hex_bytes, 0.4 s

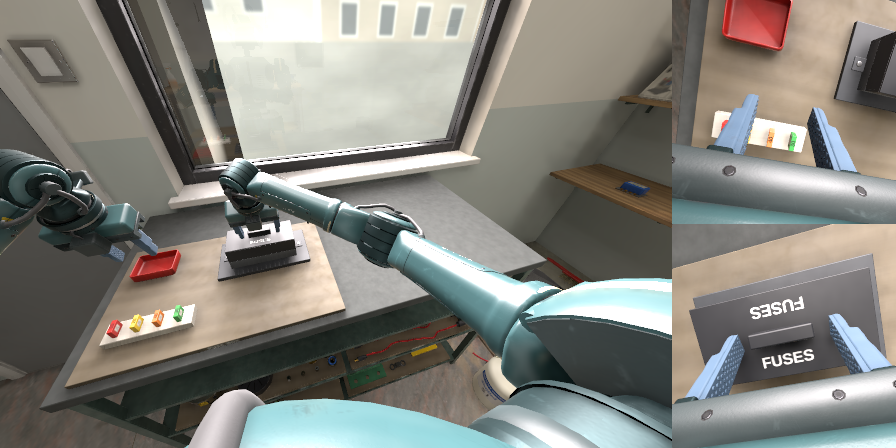R -210 398 469, -11 93 35, 96 1 29, 84. L -409 329 320, -9 95 31, 96 0 29, 50. Base. Camera 506, 0 62 78, 100 0 0

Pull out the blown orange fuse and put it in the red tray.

7FC7F88188008008009998008008008008008008CA800800800
